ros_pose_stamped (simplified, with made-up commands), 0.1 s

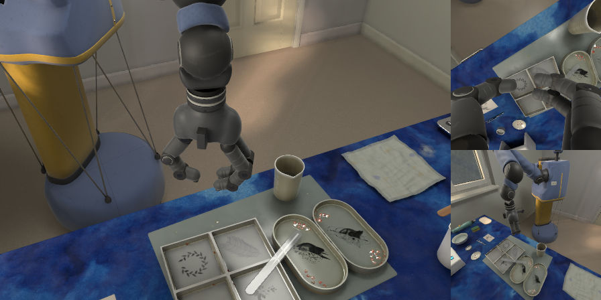R 730 -680 962, -1 1 -100, 100 9 -1, 27, tips 0 -27 159, 15 22 160, -15 22 160. Camera 883 -1169 1496, -18 72 -67, 97 24 0
pose: {position: {x: 0.7296, y: -0.6795, z: 0.9619}, orientation: {x: -0.674, y: -0.739, z: 0.001, w: 0.005}}
gripper: {position: 0.0269}
thumb: {thumb_x: 0.0000, thumb_y: -0.0272, thumb_z: 0.1586}
index: {index_x: 0.0152, index_y: 0.0222, index_z: 0.1600}
middle: {middle_x: -0.0152, middle_y: 0.0222, middle_z: 0.1600}

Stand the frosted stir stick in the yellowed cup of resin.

pose: {position: {x: 0.7623, y: -0.7093, z: 0.9326}, orientation: {x: -0.728, y: -0.686, z: -0.005, w: 0.001}}
gripper: {position: 0.0221}
thumb: {thumb_x: 0.0000, thumb_y: -0.0239, thumb_z: 0.1582}
index: {index_x: 0.0152, index_y: 0.0207, index_z: 0.1595}
middle: {middle_x: -0.0152, middle_y: 0.0207, middle_z: 0.1595}
